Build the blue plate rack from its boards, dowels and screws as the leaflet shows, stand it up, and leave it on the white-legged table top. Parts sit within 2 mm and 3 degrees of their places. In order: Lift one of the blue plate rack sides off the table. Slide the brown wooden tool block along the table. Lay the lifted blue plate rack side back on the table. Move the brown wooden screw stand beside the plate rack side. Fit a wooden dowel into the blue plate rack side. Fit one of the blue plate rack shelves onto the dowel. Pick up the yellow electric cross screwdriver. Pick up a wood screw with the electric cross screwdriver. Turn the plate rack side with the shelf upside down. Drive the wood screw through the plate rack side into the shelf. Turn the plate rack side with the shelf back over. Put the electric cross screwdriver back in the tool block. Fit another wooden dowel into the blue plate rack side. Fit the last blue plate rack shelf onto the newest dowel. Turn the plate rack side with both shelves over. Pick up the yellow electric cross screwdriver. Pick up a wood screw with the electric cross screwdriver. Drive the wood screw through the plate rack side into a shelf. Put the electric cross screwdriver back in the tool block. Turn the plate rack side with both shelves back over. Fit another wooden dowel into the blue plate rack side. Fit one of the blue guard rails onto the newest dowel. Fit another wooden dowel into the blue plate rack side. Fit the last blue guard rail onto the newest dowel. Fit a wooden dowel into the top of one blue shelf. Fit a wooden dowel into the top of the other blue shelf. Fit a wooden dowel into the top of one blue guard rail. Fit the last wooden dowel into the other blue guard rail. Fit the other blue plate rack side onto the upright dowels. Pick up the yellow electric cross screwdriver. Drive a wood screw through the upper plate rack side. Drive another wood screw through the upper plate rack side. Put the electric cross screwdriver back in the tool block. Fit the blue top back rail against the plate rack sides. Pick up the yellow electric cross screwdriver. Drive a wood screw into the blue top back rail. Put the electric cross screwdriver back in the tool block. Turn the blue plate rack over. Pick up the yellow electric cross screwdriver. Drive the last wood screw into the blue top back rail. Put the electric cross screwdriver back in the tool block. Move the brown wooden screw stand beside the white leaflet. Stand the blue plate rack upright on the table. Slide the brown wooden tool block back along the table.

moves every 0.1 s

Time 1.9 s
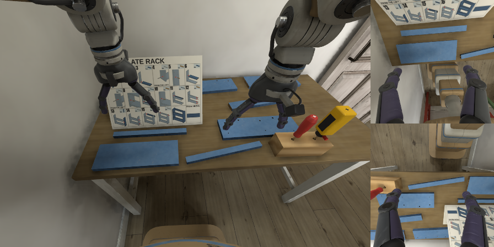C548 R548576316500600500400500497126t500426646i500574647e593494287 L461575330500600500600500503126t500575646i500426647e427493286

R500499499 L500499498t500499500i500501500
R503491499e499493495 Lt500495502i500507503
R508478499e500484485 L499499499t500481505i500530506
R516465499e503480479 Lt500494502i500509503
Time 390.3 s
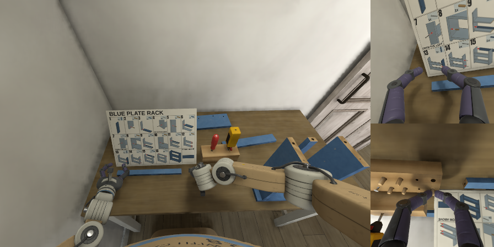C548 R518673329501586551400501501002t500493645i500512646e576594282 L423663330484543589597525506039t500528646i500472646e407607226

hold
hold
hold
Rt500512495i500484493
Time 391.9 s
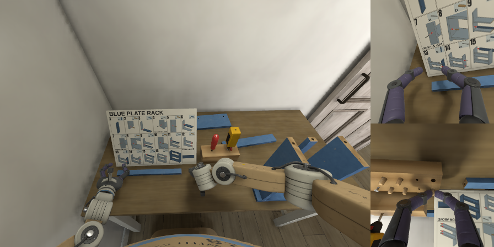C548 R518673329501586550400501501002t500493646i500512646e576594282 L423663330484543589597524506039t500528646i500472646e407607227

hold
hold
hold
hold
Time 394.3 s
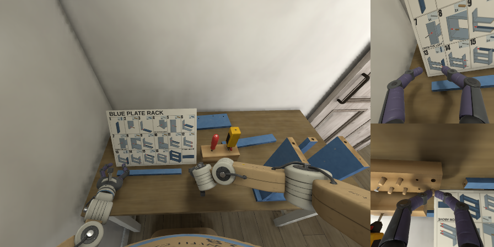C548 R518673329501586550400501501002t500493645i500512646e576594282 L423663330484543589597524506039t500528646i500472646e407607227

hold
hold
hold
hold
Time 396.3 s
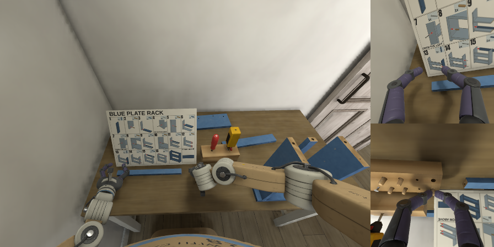C548 R518673329501586550400501501002t500493645i500512646e576594282 L423663330484543589597524506039t500528646i500472646e407607227

hold
hold
hold
hold
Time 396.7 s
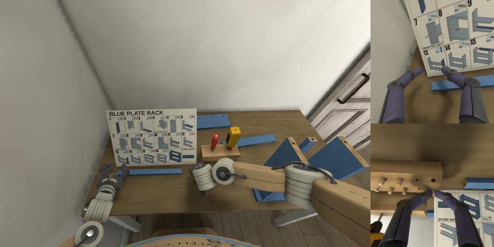C548 R518673329501586550400501501002t500493645i500512646e576594282 L423663330484543589597524506039t500528646i500472646e407607227

hold
hold
hold
hold
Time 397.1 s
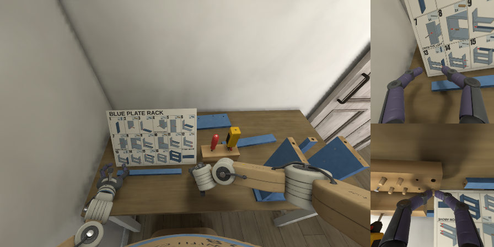C548 R518673329501586550400501501002t500493645i500512646e576594282 L423663330484543589597524506039t500528646i500472646e407607227

R501499499
R502498499
R502497499t500511495i500485494
R501495499t500506497i500491497
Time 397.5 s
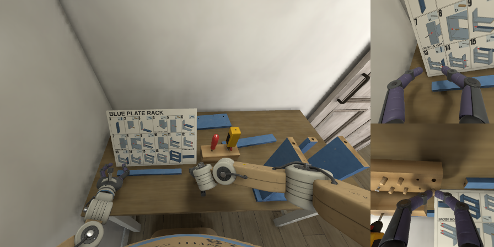C548 R519672329501586550400500501002t500493645i500512646e576594282 L423663330484543589597524506039t500528646i500472646e407607226

R501494499t500505497i500493497
R501493499t500505498i500492497
R501492499
R501491499
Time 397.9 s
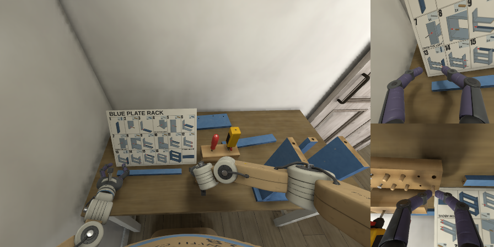C548 R519670329501586550400500501003t500492646i500512646e577594282 L423663330484543589597524506039t500528646i500472646e407607226

R500490499
R500489499
hold
R501497500
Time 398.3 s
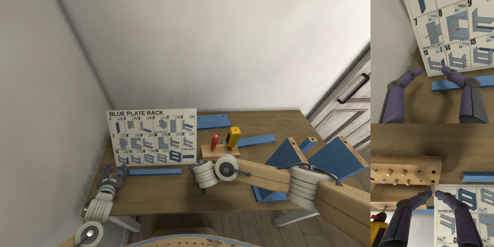C548 R518666329501586550400500501003t500492646i500512646e578595281 L423663330484543589597524506039t500528646i500472646e407607226

hold
hold
R501492499
R502485497
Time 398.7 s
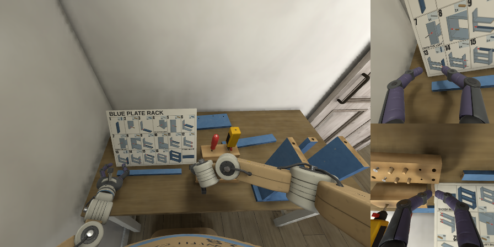C548 R519664329501586551400500501003t500492646i500512646e578595281 L423663330484543589597524506039t500528646i500472646e407607226

R512485490499501498500
R523487482498501496500t500507497i500491497
R533487477498502495500t500508496i500489495
R542486473498503493500t500509495i500487494
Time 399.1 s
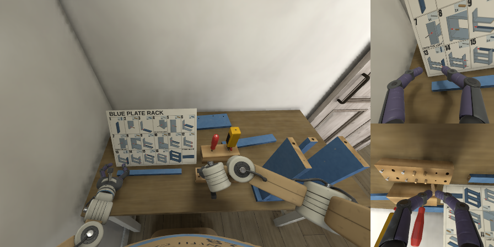C548 R530659321506588548400506503003t500493646i500512646e584600273 L423663330484543589597524506039t500528646i500472646e407607226

R547488473497503493500t500510495i500485493
R549490473497503493500t500511495i500483493
R550493473498503492500t500513494i500481492
R549497472498503492500
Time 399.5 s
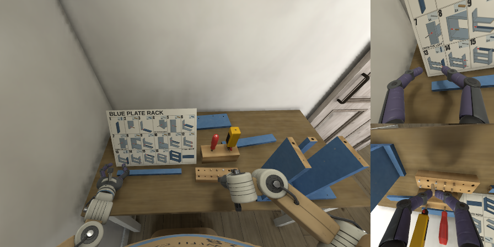C548 R550655310516588544401516506002t500493645i500512646e591607252 L423663330484543589597525506039t500528646i500472646e407607227

R547501473497503493500
R547505471497503493500i500481491e524495470
R544511470497503492500
R541517469497503492500
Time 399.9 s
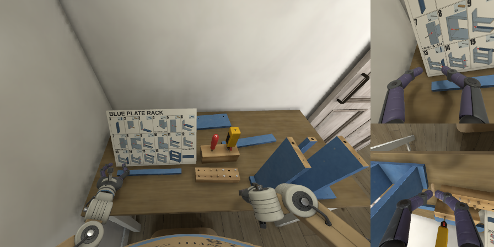C548 R570659298527588539404526509002t500493645i500512646e603605240 L423663330484543589597525506039t500528646i500472646e407607227

R533526469496503492500
R524533469496503493500
R513540470496503493500
R505544471496503494500
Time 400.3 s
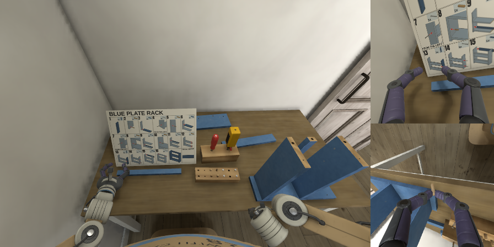C548 R579674285538586534408537511002t500493645i500512646e611598249 L422663330484543589597525506039t500528646i500472646e407607227

R498540476496502495500
R495532482497501497500
R496518490498501499500
hold
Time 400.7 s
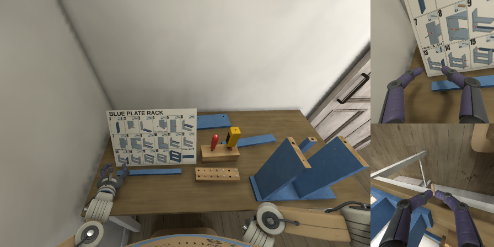C548 R578685279543585531410541512002t500493645i500512646e604599260 L423663330484543589597525506039t500528646i500472646e407607227

R499500499499500500500t500510495i500484493
Rt500506497i500490496
R500499499t500504498i500492497
Rt500505498 B500499500
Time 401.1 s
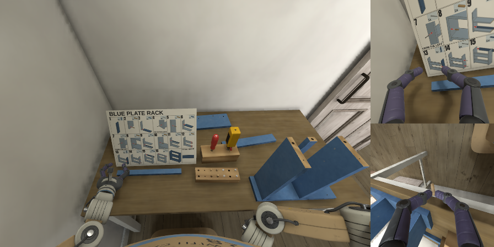C548 R578686278543585530410541511003t500492646i500512646e603600260 L423663330484543589597525506039t500528646i500472646e407607227

B500492500
B500478500
B501464499
B501453499
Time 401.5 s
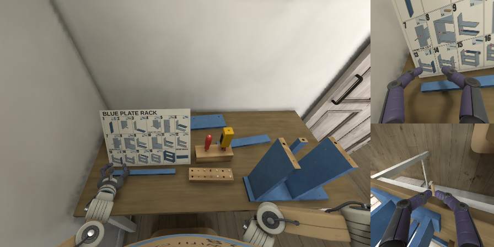C548 R580686278543585530410541511003t500492646i500512646e603599260 L424663330484543589597524506039t500528646i500472646e406608227

B501448499
B501446499
B501450499
B500461499
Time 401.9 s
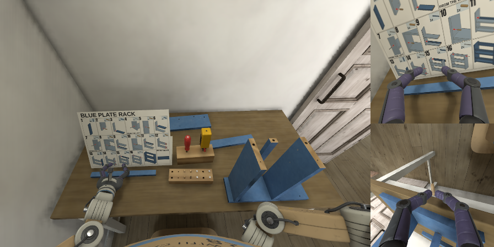C548 R577686278542585530409541511003t500492646i500512646e600599260 L422663330483543589597525506039t500528646i500472646e403607227

B500474500
hold
hold
hold
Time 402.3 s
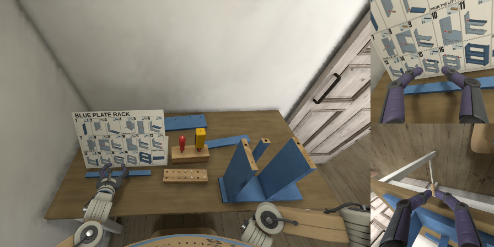C548 R578686278543585530410541511003t500492646i500512646e603600259 L422664330483543589597524506039t500528646i500472646e406607227

hold
hold
hold
hold
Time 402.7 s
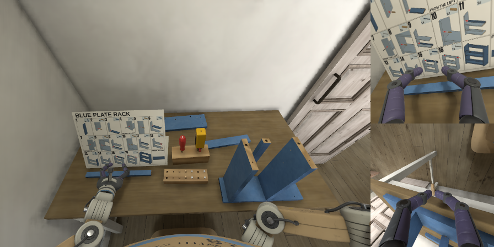C548 R578686278543585530410541511003t500492646i500512646e603599260 L422663330484543589597525506039t500528646i500472646e406607227

hold
R515501497500504500500
R533504496500509500500
R548505496500513501500
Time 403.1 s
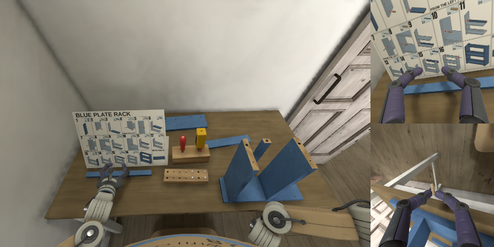C548 R588687277545585527411541519003t500492646i500512646e607597261 L423663330484543589597524506039t500528646i500472646e407607227

R557504497500516502500
R560500500501517503500t500507497i500490496
R558495502502517504500t500509496i500488495
R559489505504518506500t500507497i500490496
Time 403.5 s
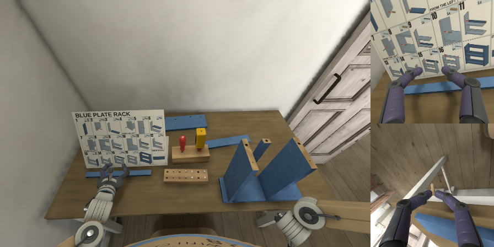C548 R610687277547587518416537539003t500493646i500512646e621585261 L422663330484543589597525506039t500528646i500472646e406607227

R556484508505518508500t500506497i500492497
R553477513507518512500
R546471517508516516500
R533466524510511521500i500491496
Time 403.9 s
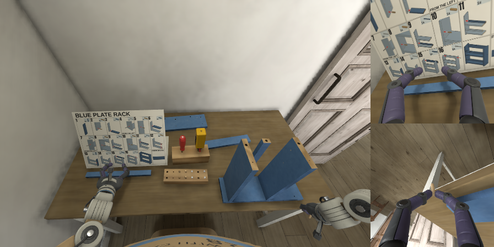C548 R634677284533593516426515565003t500493646i500512646e636566254 L422663330484543589597525506039t500528646i500472646e406607227

R516465529511503523500t500508497i500489496
R500465534512494521500t500509496i500487494
R488470535512484518500t500510495i500485493
R480477536512475512500t500511494i500483492
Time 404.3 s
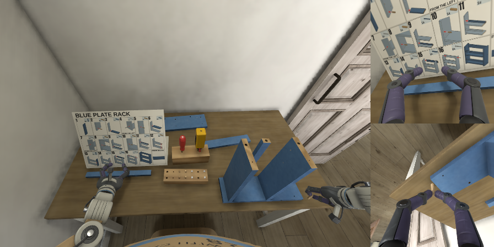C548 R633664299502594533418483554002t500493645i500512646e642552247 L422663330484543589597525506039t500528646i500472646e406607227

R477484536512468507500t500513493i500481491
R474494533512462500500t500512494
R473503530512459494500
R472511527511458490500e490519523
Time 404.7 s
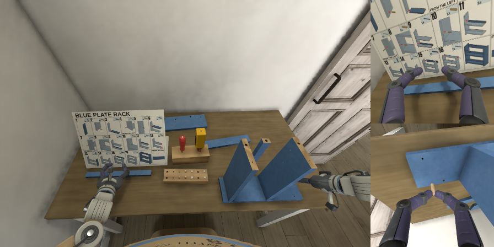C548 R621664314481588543402480498002t500493645i500512646e641555250 L422663330484543589597525506039t500528646i500472646e406607227

R471516524511457487500
R474517519510463487500
R477516513508470489500
R486509505505483494500
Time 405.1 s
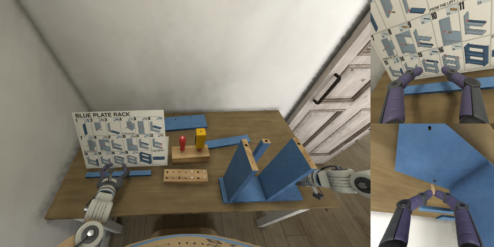C548 R611671322473586543414499449002t500493645i500512646e635563259 L422664330484543589597525506039t500528646i500472646e406607227

hold
R499499499500500499500t500510496i500484493
Rt500506498i500490496
Rt500504498i500492497
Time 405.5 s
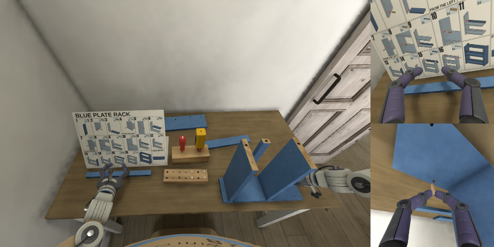C548 R610672322474586543415500447003t500493646i500512646e635564260 L422663330484543589597525506039t500528646i500472646e406607227

Rt500505498
hold
R499498498
R498497498
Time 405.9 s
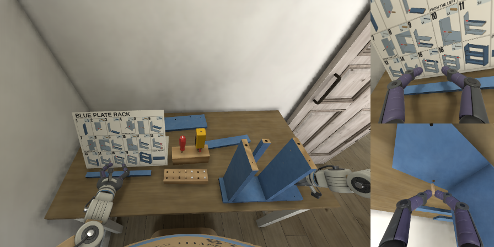C548 R610672322474586543415500447003t500492646i500512646e635564260 L422663330484543589597525506039t500528646i500472646e406607227

hold
R499498500
hold
hold
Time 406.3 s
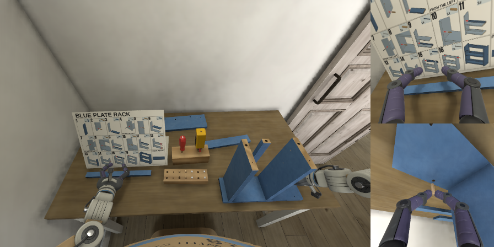C548 R610672322474586543415500447003t500492646i500512646e635564260 L422664330484543589597525506039t500528646i500472646e406607227

R500502499497500504500
R500505500495500508500
R500505500496500506500
R499503499
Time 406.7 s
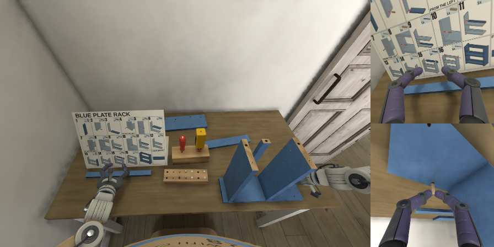C548 R610674322467586539415491448003t500492646i500512646e633566262 L422664330484543589597525506039t500528646i500472646e406607227

R499502498
R499502499
R499501499
R499501499
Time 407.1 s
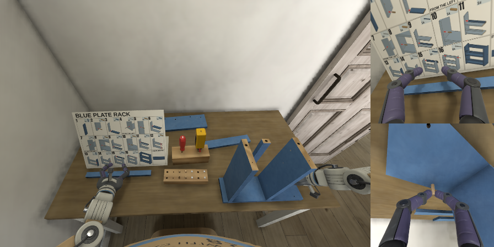C548 R610675322467586538415491448003t500492646i500512646e632567262 L422664330484543589597525506039t500528646i500472646e406607227

Rt500508496i500491496
R499500499t500509496i500489496
Rt500510495i500487494
Rt500511495i500484493
Rt500509496i500487495
R499499499t500503499i500496499
R499497499t500499500i500501500
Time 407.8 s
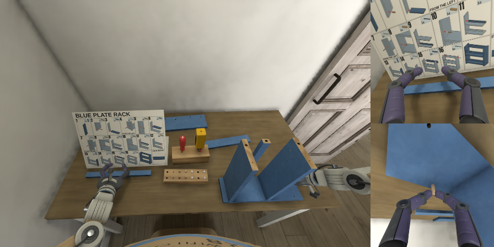C548 R610675322467586538415491448003t500492646i500512646e632568262 L422664330484543589597525506039t500528646i500472646e406607227

R499492499t500497500i500503500
R499487499t500495500i500505500
R499486498t500483500i500514500
R499487499t500485500i500510500
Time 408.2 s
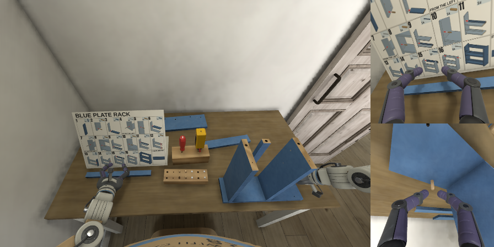C548 R610671322467586538415491448024t500480646i500521646e634565261 L422663330484543589597525506039t500528646i500472646e406607227

R502492501502501497500i500506501
R506497501504502494500t500497500i500502501
R506499501504502493500
R506499502504502493500
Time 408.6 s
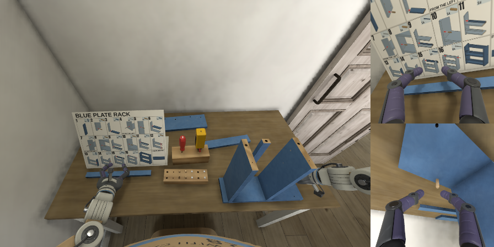C548 R613670323475587543414500450034t500475646i500525647e635563260 L422663330484543589597525506039t500528646i500472646e406607227

R506499502504502493500
R506499501504502494500
R503500500503502496500
R501501500
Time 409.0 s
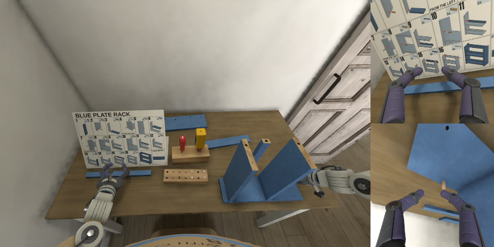C548 R615670324483586548413509452034t500474646i500525647e635564259 L422663330484543589597525506039t500528646i500472646e406607227

R499503500
R499505499
R499507498
R500509499
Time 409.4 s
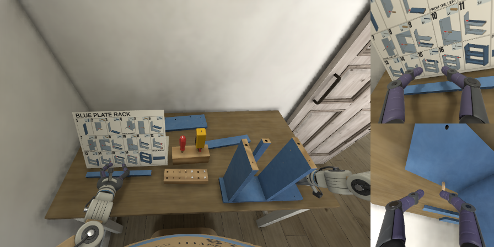C548 R616672324482586548413509452031t500474646i500522645e635565260 L423664330484543589597525506039t500528646i500472646e407608227

R501510499i500502501
R498509499i500505502
Ri500509503
Ri500512504
R496502499i500514504
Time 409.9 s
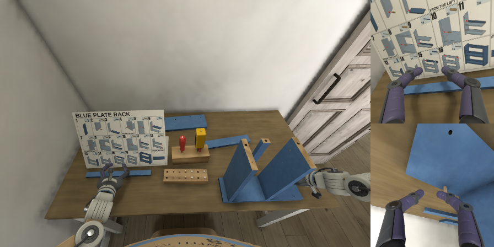C548 R616675324483586548413509452025t500474646i500516644e633567260 L422663330484543589597525506039t500528646i500472646e406608227

Ri500516504
R496501499i500518505
R496494499i500519505
R495487499i500520504
R496481499i500515502
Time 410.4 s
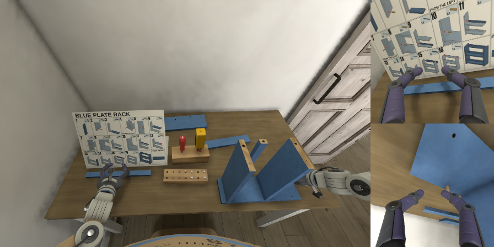C548 R616672324483586548413509452038t500474646i500529648e634565259 L422663330484543589597525506039t500528646i500472646e406607227

R498480498i500509501
R500487499i500496499
Ri500490498
R499498500i500489498
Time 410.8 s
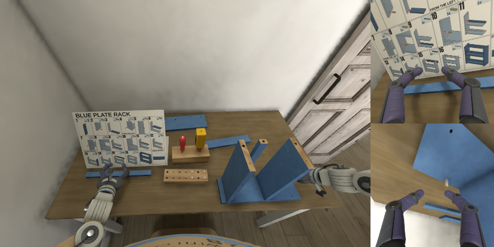C548 R616668324483586548413509452041t500474646i500532648e636562258 L422663330484543589597525506039t500528646i500472646e406607227

hold
hold
hold
hold
R499501499
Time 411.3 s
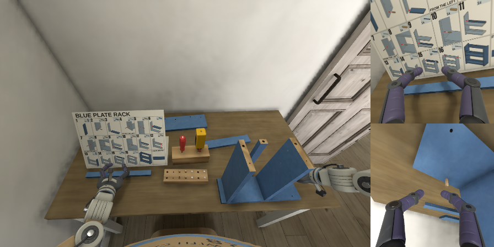C548 R615668324483586548413509452034t500474646i500526647e636562258 L422663330484543589597525506039t500528646i500472646e406607227

R499504499
R499505499
R499504499
R498502499
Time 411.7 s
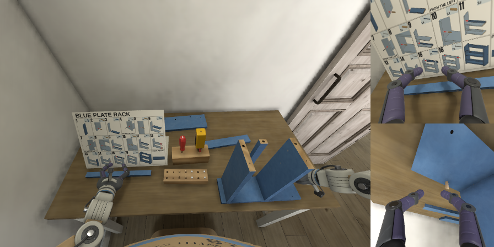C548 R615670324483586548413509452034t500474646i500526647e635564258 L422663330484543589597525506039t500528646i500472646e406607227

R496500499500499500500
R496499499
R495499499500499500500
R495499499
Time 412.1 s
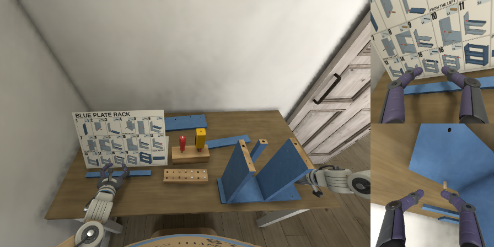C548 R614671324482586548413509451034t500474646i500526647e635564259 L422663330484543589597525506039t500528646i500472646e406607227

R496499499
R497500499
R498501499
R499504499
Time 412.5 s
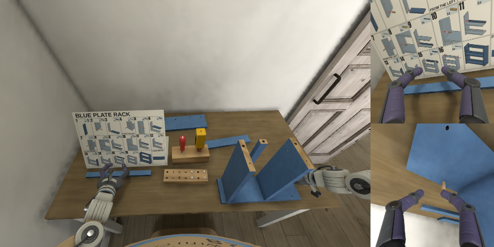C548 R613672324482586548413509451034t500474646i500526647e635565259 L422663330484543589597525506039t500528646i500472646e406607227

R499507499
R500509499
R501511499
R502510500
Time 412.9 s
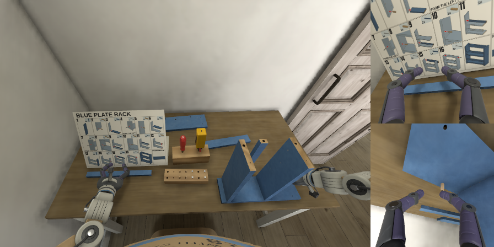C548 R613674325481586548413508451032t500474646i500523644e634567261 L423664330484543589597524506039t500528646i500472646e407608228

hold
Ri500503503
R503507499500500498500i500504504
R503506499 L502498501500501501500t500501500
R503499499i500504505 L510495508500509507500t500494499i500510498
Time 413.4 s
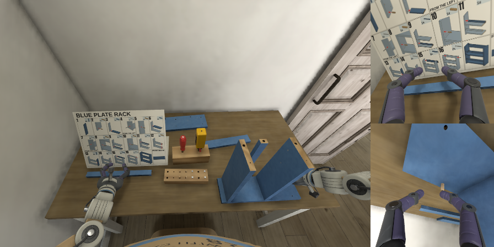C548 R613673325480586548413508451032t500474646i500523645e634567261 L423663331485543589596526504039t500528646i500473646e407608228

R502491499i500505505 L519490517500517514500t500498500i500502500
R501485500 L526487522501524520500t500491498i500513497
R499478500i500501500 L529485521502529524500t500502501i500497501
R499468498i500497498 L529485518503531527500
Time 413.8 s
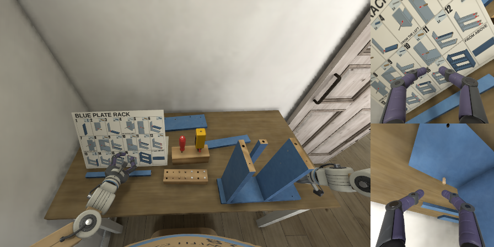C548 R613666324482586547413509451036t500474646i500528649e636562258 L435658340506540592578556471028t500523645i500479645e401605235

R499457498 L529485515504532528500
R499453499i500498498 L527487512505531528500
R499455499 L525488509506531529500e480483529
R499473500 L522489505507531529500
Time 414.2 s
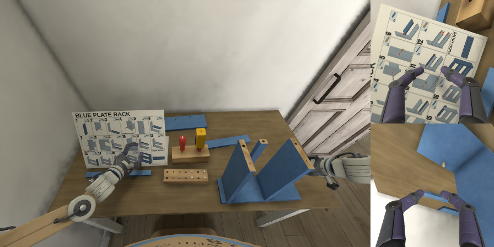C548 R613648324482586548413510451033t500474646i500525646e641551252 L448652345529540587528583452035t500526646i500475646e394599246

R499490500 L519491502507532529500
L516492499508532529500
L512494495509531528500
R500498498 L508495492511532529500
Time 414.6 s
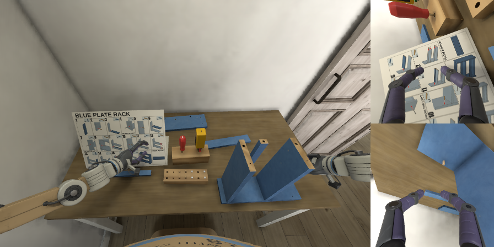C548 R613647324482586548413509451034t500474646i500525646e641550251 L455650344548546574469588465035t500526646i500475646e387591255

L504496490511532528500
L500497488511533528500
L496498487511533527500
L492499485511534527500
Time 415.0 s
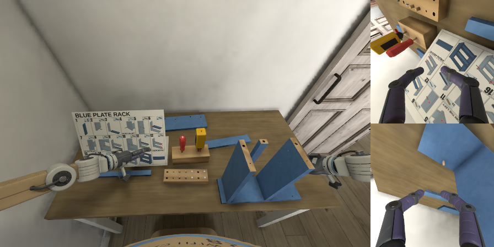C548 R613647324482586548413509451034t500474646i500525646e641550250 L455650339559557557427569506035t500526646i500475646e381582262

L487499483510533526500
L482499481510534526500
L479499480510534524500e490471512
L473498478509535523500
